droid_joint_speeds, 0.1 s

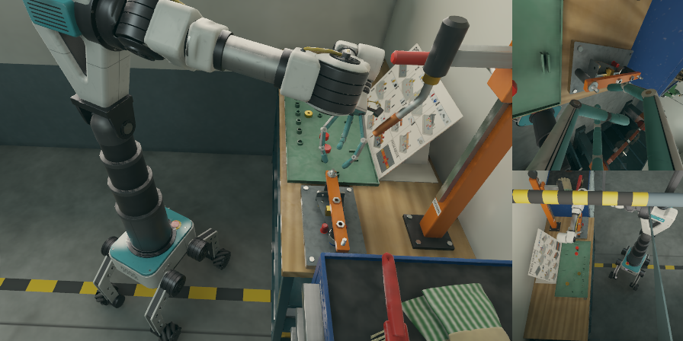R joints 44 83 -62 100 90 -116 -167, 241 -600 912, -69 -6 -72, -72 -7 69, 61, tips 0 53 154, 26 14 200, -25 14 200. Torso joints 401. Base. Camera -467 -714 1583, 61 32 -72, 48 -88 2

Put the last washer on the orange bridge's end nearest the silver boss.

[0.01, -0.01, 0.00, -0.01, 0.00, -0.01, 0.00, 0.65, 0.000, 0.000, 0.000, 0.000, 0.000, 0.000, 0.000, 0.000, 0.000, 0.000, 0.001, 0.000, 0.05]
